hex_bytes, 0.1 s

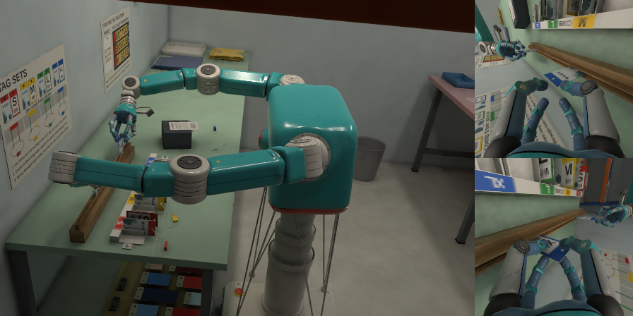R -352 674 1386, -1 56 -83, -76 -55 -36, 26, tips 0 -19 123, 20 0 123, 0 20 123, -20 0 123. L -370 642 1071, -5 55 83, 71 61 -36, 30, tips 0 22 123, 21 0 123, 0 -21 123, -21 0 123. Base. Camera 788, 4 46 89, 100 -8 0

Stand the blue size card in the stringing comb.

800800800800800800DBB8008168017E38008018007ED801817800802800800800800800800C2C800800800800800800800800800800800800800800800
